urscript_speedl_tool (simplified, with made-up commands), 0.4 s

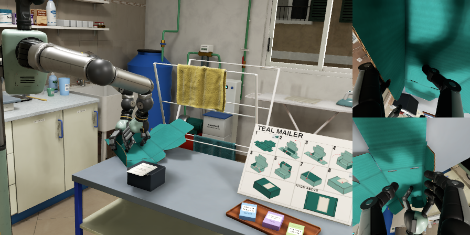R -169 542 1585, -20 93 31, -91 -6 -41, 56, tips 0 -37 145, 23 36 147, 0 37 146, -23 37 146. L -251 609 1697, -9 90 -43, 87 28 41, 51, tips 0 33 144, 23 -35 147, 0 -35 147, -23 -37 147. Base. Camera 639, 1 25 97, 100 -5 0

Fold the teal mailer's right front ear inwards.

right: speedl(in_tool([0.158, 0.180, -0.036, -0.07, -0.44, 0.04]), a=5)
right: rq_move(140)
right: set_thumb([0.000, 0.000, 0.000])
right: set_index([0.000, 0.000, 0.000])
right: set_middle([0.000, 0.000, 0.000])
right: set_ring([0.000, 0.000, 0.000])
left: speedl(in_tool([0.000, 0.001, 0.000, 0.00, 0.00, 0.00]), a=5)
left: rq_move(112)
left: set_thumb([0.000, 0.009, -0.001])
left: set_index([0.000, -0.004, 0.000])
left: set_middle([0.000, 0.000, 0.000])
left: set_ring([0.000, 0.000, 0.000])
set_base([0.000, 0.000, 0.000])
